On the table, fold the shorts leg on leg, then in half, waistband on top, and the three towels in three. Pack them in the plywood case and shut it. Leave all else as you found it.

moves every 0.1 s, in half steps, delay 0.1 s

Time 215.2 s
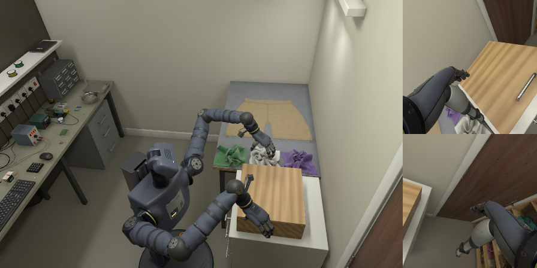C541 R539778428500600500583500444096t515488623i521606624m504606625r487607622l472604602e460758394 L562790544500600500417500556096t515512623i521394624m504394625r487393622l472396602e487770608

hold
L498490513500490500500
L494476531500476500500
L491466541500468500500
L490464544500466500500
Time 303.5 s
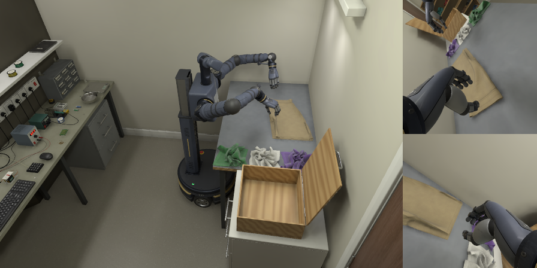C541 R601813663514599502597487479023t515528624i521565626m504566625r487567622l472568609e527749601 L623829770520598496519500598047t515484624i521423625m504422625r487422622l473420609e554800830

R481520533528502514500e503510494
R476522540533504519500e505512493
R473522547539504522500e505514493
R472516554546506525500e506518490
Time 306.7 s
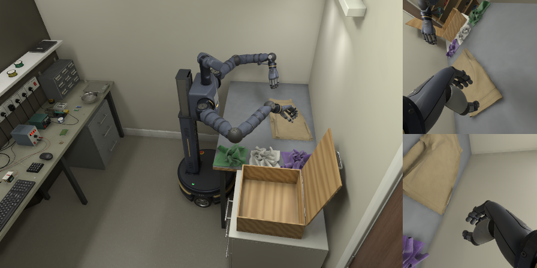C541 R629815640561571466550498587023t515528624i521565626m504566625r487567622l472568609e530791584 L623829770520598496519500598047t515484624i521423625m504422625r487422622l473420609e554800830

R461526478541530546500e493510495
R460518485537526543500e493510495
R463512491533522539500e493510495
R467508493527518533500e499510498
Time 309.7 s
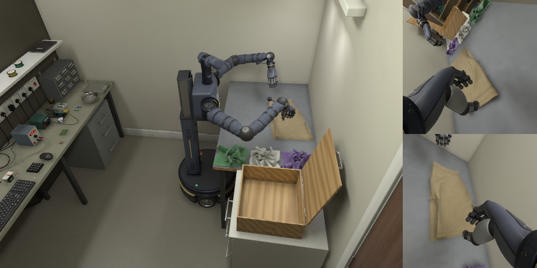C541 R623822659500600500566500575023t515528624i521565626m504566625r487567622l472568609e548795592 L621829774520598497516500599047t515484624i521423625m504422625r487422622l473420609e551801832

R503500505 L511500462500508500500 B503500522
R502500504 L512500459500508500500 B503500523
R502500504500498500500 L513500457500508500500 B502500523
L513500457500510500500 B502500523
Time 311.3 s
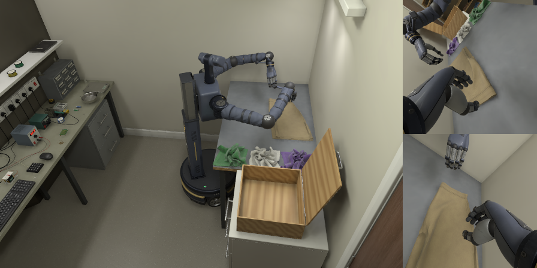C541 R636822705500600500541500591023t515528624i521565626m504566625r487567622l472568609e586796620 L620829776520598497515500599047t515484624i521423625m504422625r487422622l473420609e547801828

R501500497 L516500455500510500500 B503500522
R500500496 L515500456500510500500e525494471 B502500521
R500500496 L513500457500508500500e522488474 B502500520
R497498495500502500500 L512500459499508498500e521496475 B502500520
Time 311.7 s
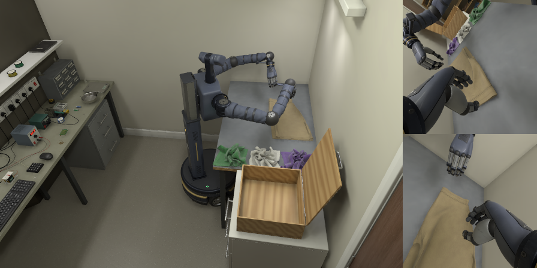C541 R638822714500600500536500593023t515528624i521565626m504566625r487567622l472568609e590795625 L620829776520598497516500599047t515484624i521423625m504422625r487422622l473420609e547801826

R500500496 L513500461500508500500e525500471 B502500519
R503498496 L514500463500508500500e521500472 B502500517
R500502496 L512500464500508500500e521494475 B502500516
R499502494e497502495 L510500465500506500500e519494476 B502500515
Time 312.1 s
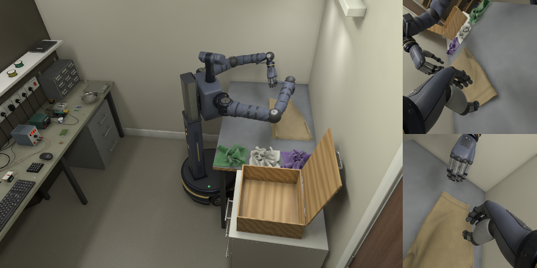C541 R638822721500600500531500595023t515528624i521565626m504566625r487567622l472568609e596795630 L621829775520598497516500599047t515484624i521423625m504422625r487422622l473420609e547800824

R499498494500502500500 L510498467500506500500e517498477 B501500514
R500496496 L510498472500506500500 B501500513
R499502494 L507502476500506500500 B501500511
R501500493 L509498475499506498500 B501500510
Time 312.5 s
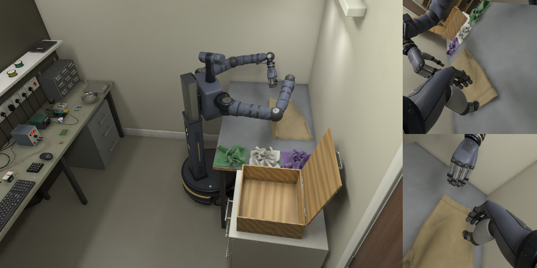C541 R638822727500600500528500596023t515528624i521565626m504566625r487567622l472568609e599795634 L621829774520598497517500599047t515484624i521423625m504422625r487422622l473420609e546799822

R501500493500502500500 L508500477 B501500508
R499500494 L506500478500504500500 B501500507
R499498494 L505498484 B501500506
R501500493 L504498486500502500500 B501500504
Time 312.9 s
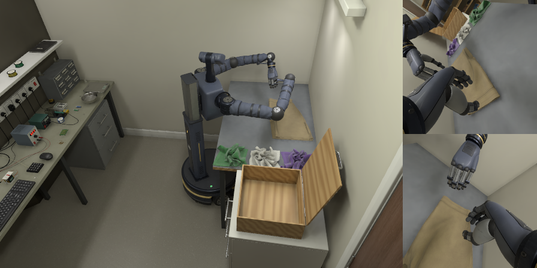C541 R638822729500600500527500596023t515528624i521565626m504566625r487567622l472568609e602795637 L622829773520598496518500598047t515484624i521423625m504422625r487422622l473420609e547799819

R501500493500502500500 L503500489500502500500 B500500502
R501500493 L504500491
R501498493 L502498492502502499500
R501498493 L502498495
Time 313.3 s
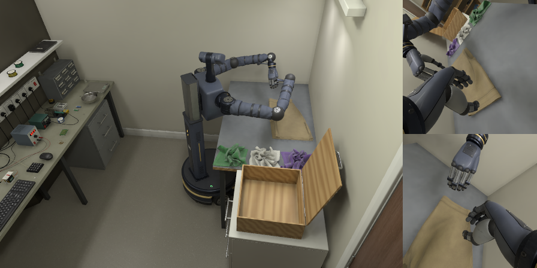C541 R638822729500600500527500596023t515528624i521565626m504566625r487567622l472568609e602796636 L622829771520598496518500598047t515484624i521423625m504422625r487422622l473420609e548799818

R500500496500502500500 L501500497500502500500
hold
hold
hold
R505504509t500493500i500507500m500507500r500507500l500507500 L500502500t500497500i500501500m500501500r500502500l500501500
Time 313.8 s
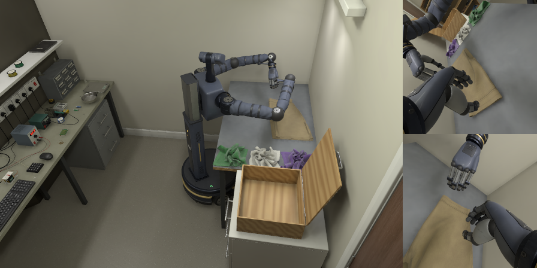C541 R638822728500600500528500596023t515528624i521565626m504566625r487567622l472568609e601796635 L622829771520598496519500598047t515484624i521423625m504422625r487422622l473420609e548799817

R513510520t500490500i500511500m500510500r500510500l500510500 L500506500t500492500i500504500m500502500
R522518531500498500500i500509500 L503512501t500497500i500501500m500501500l500501500
R525522539 L503518501t500501500l500501500
R527526542500498500500 L503520501
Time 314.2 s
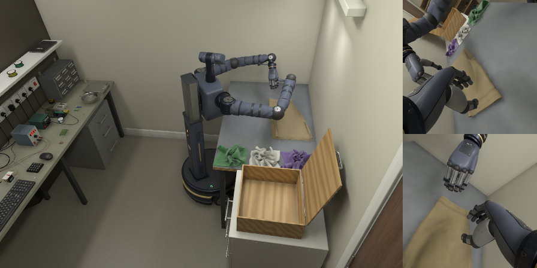C541 R642825733500600500527500596042t515519624i521576626m504575625r487576622l472578609e603796639 L623831771520598496519500598040t515479624i521425625m504424625r487423622l473421609e548799817

R525526541 L502520499
R524528539500498500500 L502522499t500501500
R523530538 L502524499
R522532536 L503524501
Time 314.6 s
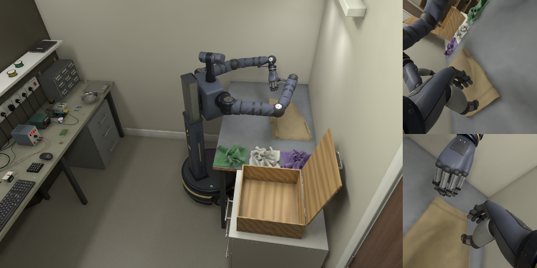C541 R647830741499600500526500597043t515518624i521576626m504576625r487577622l472578609e606799649 L623836770520598496519500598043t515482624i521424625m504424625r487423622l473421609e548802817

R520532537501498497500 L502526499
R519532535 L502526499
R518534533500498500500 L502526499
R517534532500498500500 L501528502
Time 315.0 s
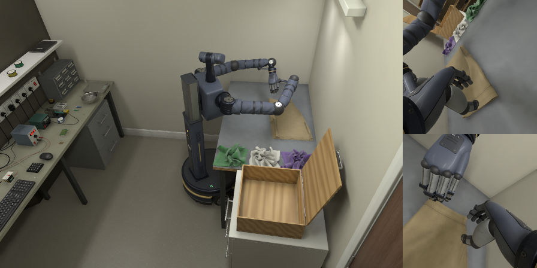C541 R652839750500600500524500597043t515518624i521576626m504576625r487577622l472578609e607803660 L624842770520598496519500598043t515482624i521424625m504424625r487423622l473421609e548806816

R517536532500498500500 L500530500
R516536530e501508536 L502530499
R514538531 L502530499e499510498
R513540532 L502532499e499510498
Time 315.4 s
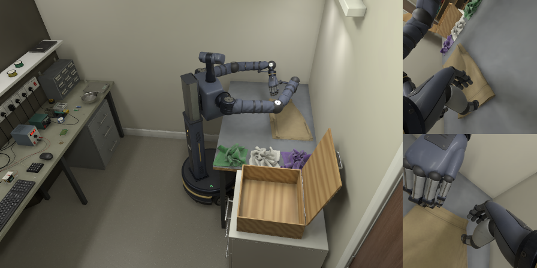C541 R655846756500600500523500597043t515518624i521576626m504576625r487577622l472578609e608805666 L624848770520598496519500598043t515482624i521424625m504424625r487423622l473421609e548808816

R511544533 L502534499e499512498
R508546527 L500538500
R506546524 L502540499
R503548514 L500544500
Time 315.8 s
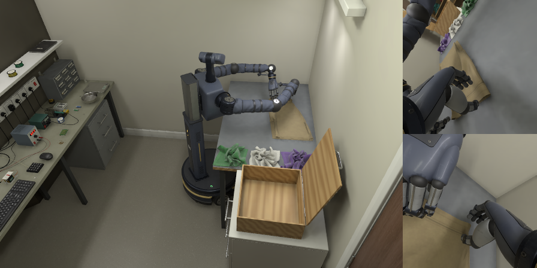C541 R658855762500600500523500597043t515518624i521576626m504576625r487577622l472578609e607808675 L625856770520598496519500598043t515482624i521424625m504424625r487423622l473421609e548811816

R500548504 L500544500
R500540500 L500538500
R500530500 L499530498
R500514500 L500516500
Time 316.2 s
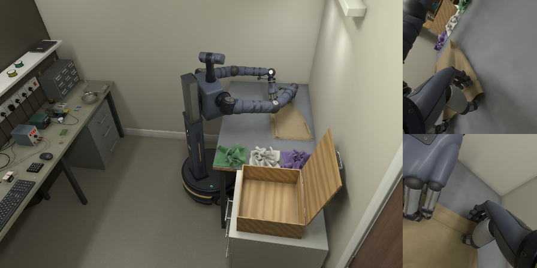C541 R658865764500600500523500597043t515518624i521576626m504576625r487577622l472578609e606813678 L625865770520598496519500598043t515482624i521424625m504424625r487423622l473421609e548816814

L498506501
R500506500
Rt501499500 L501508502
hold
Rt501505500i500495500m500496500r500496500l500496500 Lt500496500i500503501m500504500r500504500l500505500
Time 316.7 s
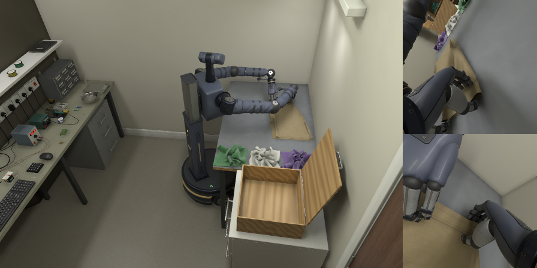C541 R658865764500600500523500597043t514518624i521576626m504576625r487577622l472578609e606814678 L624865770521598495519500598043t515482624i521425625m504424625r487423622l473421609e548817814

R500504500498498501500i500494500m500495500r500495500l500495500 L502506504495502507500m500505500r500505500
R501504502494498501500i500494500m500495500r500495500l500495500 L503506505489504513500t500496500i500504500m500505500r500505500l500505500
Rt501504500i500494500m500495500r500495500l500495500 L504508503492502511500t500496500i501506500m500505500r500505500l500505500
Rt500504500i500494500m500495500r500495500l500495500 Li501506500m500505500r500505500l500505500
